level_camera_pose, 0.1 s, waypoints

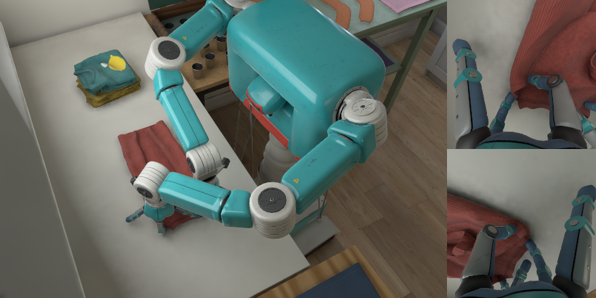R -42 1005 583, 0 100 0, 12 0 -99, 25, tips 0 -20 123, 96 0 109, 0 19 124, -96 0 108. L -160 1006 535, -1 100 6, -6 -6 100, 33, tips 0 23 123, 92 0 112, 0 -23 123, -96 0 109. Base. Camera 1799, 1 79 61, 100 -1 0
R490751396500600500512500401025t500500500i500500500m500500500r500500500 L460751384499600506494494600033t500500500i500500500m500500500r500500500 B500500500

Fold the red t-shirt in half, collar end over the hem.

R490752396500600500511500401020t500498500i501500499m500494499 L460752384499600506494494600024t500495500i503500497m500505500 B500500501
